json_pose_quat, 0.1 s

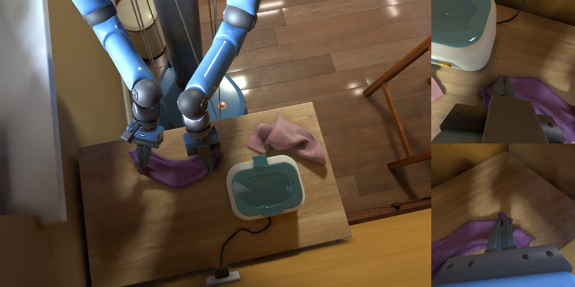R 480 -192 246, 65 -31 -69, -42 -91 1, 3. L 531 -5 245, 62 3 -79, 6 -100 0, 3. Base. Camera 678 -6 1151, -23 4 -97, 20 98 0
{"right": {"position": [0.480, -0.192, 0.246], "rotation": [0.087, 0.899, -0.197, 0.383], "gripper": 0.003}, "left": {"position": [0.531, -0.005, 0.245], "rotation": [0.008, -0.944, -0.027, -0.328], "gripper": 0.003}, "base": [0.000, 0.000, 0.000]}

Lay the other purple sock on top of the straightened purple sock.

{"right": {"position": [0.465, -0.188, 0.224], "rotation": [0.086, 0.899, -0.197, 0.382], "gripper": 0.005}, "left": {"position": [0.516, -0.002, 0.223], "rotation": [0.008, -0.945, -0.027, -0.327]}}
